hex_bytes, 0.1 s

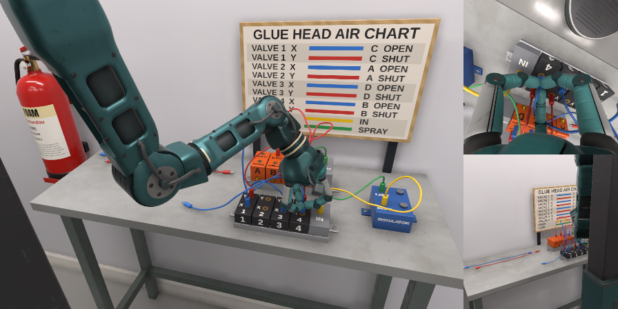R 139 468 579, 8 100 5, -93 6 37, 7, tips 0 -11 136, 7 4 136, -14 8 136. Base. Camera 534, -3 48 87, 100 5 0

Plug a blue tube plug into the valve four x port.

80080181C800800800FFF80080D8007E77F37F28197F37F3800800800
